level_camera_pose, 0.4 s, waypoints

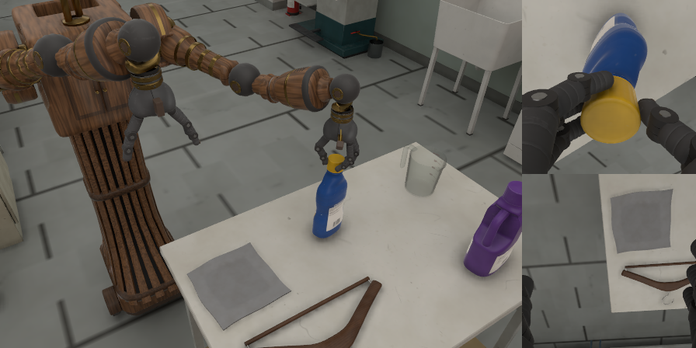R -229 554 776, 0 100 0, 87 0 50, 126, tips 0 -75 145, 23 74 147, 0 74 147, -23 74 147. L 204 779 991, 0 100 -1, -97 1 23, 41, tips 0 32 144, 23 -6 147, 0 -27 146, -23 -23 146. Camera 1049, -1 64 77, 100 2 0
R443639444500600500587500550126t500500500i500500500m500500500r500500500 L551695498500600499403501523041t500500500i500500500m500500500r500500500

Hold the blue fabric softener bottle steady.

R442639443500600500587500550126 L549695494500600498403500523026t500479494i500503499m500516495r500516494
